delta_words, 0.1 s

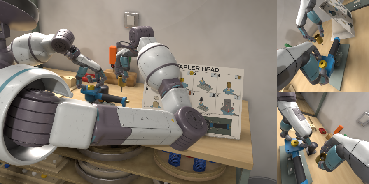R -50 430 1279, -4 100 3, -40 -4 91, 32, tips 22 31 153, 34 82 156, 9 83 155. L -194 484 1246, 0 100 -1, -88 0 -48, 26, tips 24 -26 133, 25 -91 135, 9 -54 92. Base. Camera 594, 2 37 93, 100 -6 0

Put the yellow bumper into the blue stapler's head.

R left 9 up 15 near 2 cw 1 close 15t501520495i498490497m499492497 L up 14 tipaway 0 close 1t500500500i500502500m500500501 B500500500
